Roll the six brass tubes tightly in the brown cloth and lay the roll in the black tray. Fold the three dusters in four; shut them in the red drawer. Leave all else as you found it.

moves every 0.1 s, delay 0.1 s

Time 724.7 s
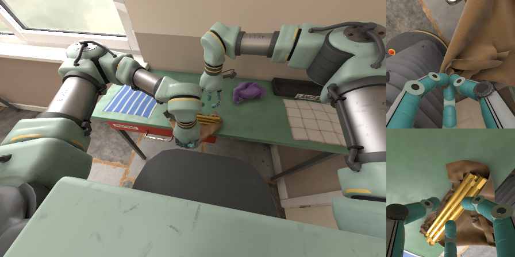C557 R513604352500600500484500401036t500474647i523513647m477513646e571535313 L491616308500600503517497598001t500506648i509494647m492493647e428550334 E510556

L500510501
hold
hold
L501499499
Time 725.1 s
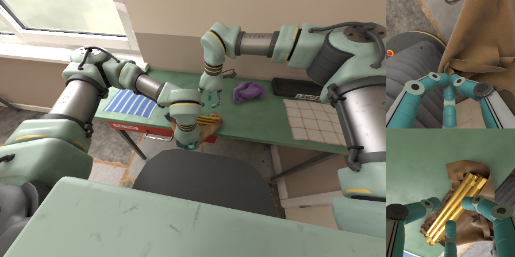C557 R513604352500600500484500401036t500474647i523513647m477513646e571535312 L491620308500600504517496598001t500506648i509494647m492493647e428553334 E510556

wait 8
Lt500470478i466521468m533521468
Lt500488489i481512483m518513483
Lt500514498i506497497m493498497
Lt500521499i519490500m480490500
Lt500528501i522487501m477487501
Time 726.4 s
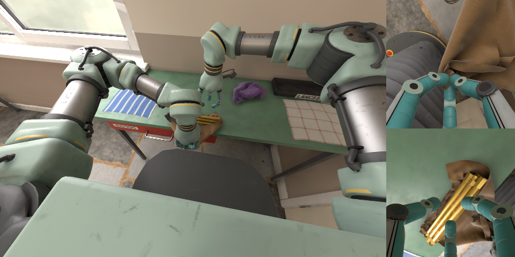C557 R513604352500600500484500401036t500474647i523513647m477513646e571535312 L491620308500600504517496598002t500508645i509495645m492494645e428553334 E510556

Lt500520501m481489502
Lt500509500i508495500m492496500
Lt500501500i502499500
Li499500500m501501500
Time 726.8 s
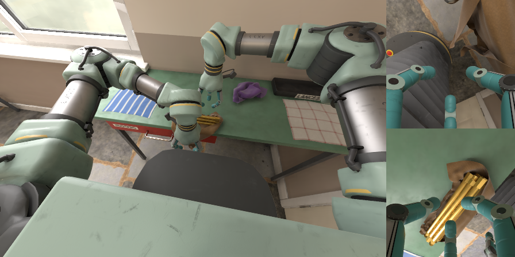C557 R513604352500600500484500401036t500474647i523513647m477513646e571535312 L491620308500600504517496598052t500534646i529483646m471483646e428553334 E510556

hold
hold
hold
hold
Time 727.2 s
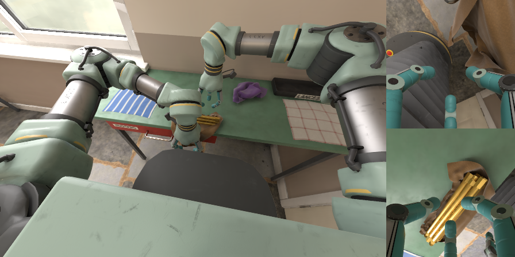C557 R513604352500600500484500401036t500474647i523513647m477513646e571535312 L491620308500600504517496598050t500533647i529483646m471484646e428553334 E510556

hold
hold
hold
hold
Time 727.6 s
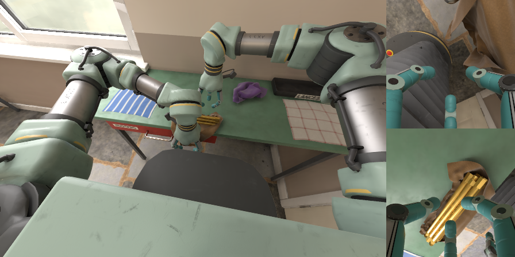C557 R513604352500600500484500401036t500474647i523513647m477513646e571535312 L491620308500600504517496598050t500533647i529483646m471484646e428553334 E510556

hold
hold
R503499500t500493500i506504500m494504501 L497491500
R506500501 L494483501
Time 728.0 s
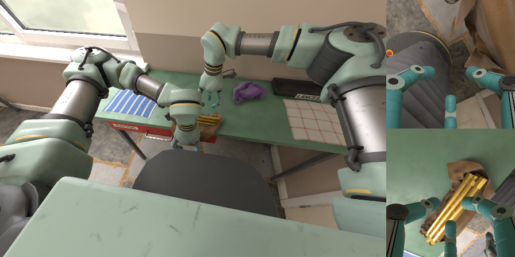C557 R513604352500600500484500401036t500474647i523513647m477513646e571535312 L491620308500600504517496598050t500533647i529483646m471484646e428553334 E510556

R511501503501500500500 L488472505
R514501505 L483466509
R517502506502499500500t500499500 L479466516
R517502506 L476470523
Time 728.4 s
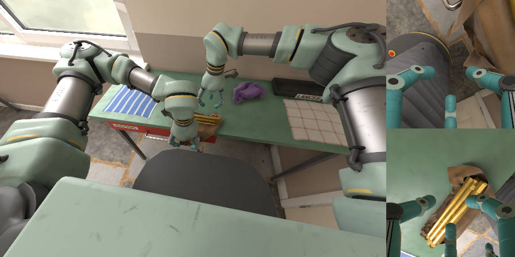C557 R516604353500600500484500401049t500467647i528517647m472516647e573535312 L489614310500600504517496598050t500533647i529483646m471484646e424548333 E510556

R518502506 L474476531
R518502506501500500500 L473481537
R518502506 L472485541
R517502506502500500500 L472487543
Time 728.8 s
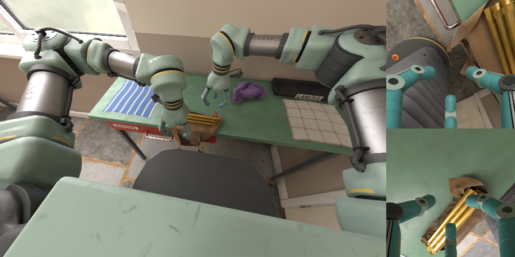C557 R521605355499600502484502401050t500467647i529517647m472517647e576535311 L481605318500600504517496598050t500533647i529483646m471484646e412542329 E510556

R515501505 L474489544
R512501504 L477490544
R508500502 L482494545
L488498546
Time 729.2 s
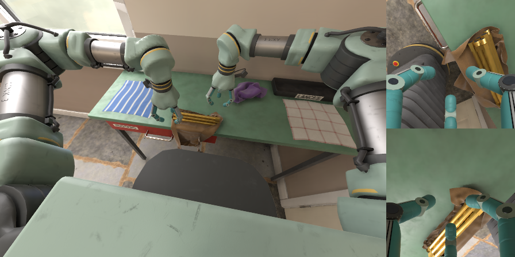C557 R526606357499600503485503401050t500467647i529517647m472517647e579536310 L472602332500600503517497599050t500533647i529483646m471484646e403539325 E510556

L496502548
L502506549
L508509549
L510510548
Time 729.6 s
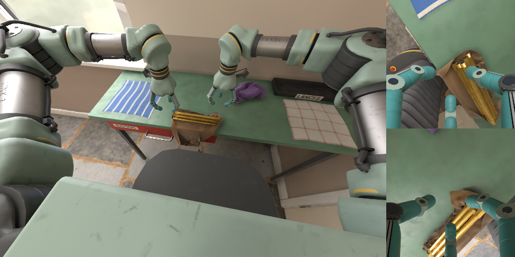C557 R527607358500600503485503401050t500467647i529517647m472517647e580536310 L470602347500600503517497599050t500533647i529483646m471484646e403539325 E510556

L510509542
L508507533
L505504520
hold
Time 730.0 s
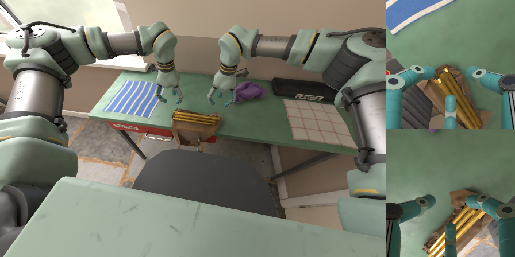C557 R527607358500600503485503401050t500467647i529517647m472517647e580536310 L472606362500600503517497599050t500533647i529483646m471484646e410540328 E510556

L501499503
hold
hold
hold
R500501499t500505500i495497500m505497500 L502500498t500495500i496502500m504502500
